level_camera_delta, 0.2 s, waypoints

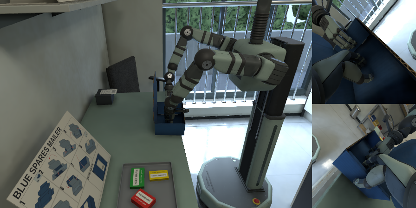R 82 654 1127, -1 100 -1, -5 -1 -100, 41, tips 13 14 104, 18 66 105, 4 68 105, -11 64 102. L 71 676 997, 0 100 -6, 10 -6 -99, 34, tips 12 -16 104, 18 -63 105, 4 -62 105, -10 -63 102. Base. Camera 693, -1 48 88, 100 2 0

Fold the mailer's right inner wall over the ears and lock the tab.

R499511502502500499488t500509499i500494500m500497500r500499500 L501510496497500499501t501500500i500498501m500500500r500500500 B500500500
